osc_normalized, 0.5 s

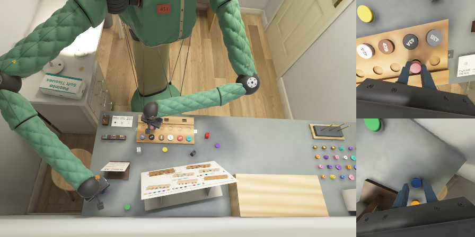R 718 -605 37, 0 0 -100, 31 -95 -1, 36. L 488 -241 39, 0 0 -100, -75 -67 0, 27. Base. Camera 918 -396 1143, -34 26 -90, 41 91 10

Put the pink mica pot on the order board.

[-0.006, -0.007, -0.092, 0.000, 0.000, 0.000, 0.35, 0.000, -0.001, -0.063, 0.000, 0.000, 0.000, 0.64, 0.000, 0.000, 0.000]
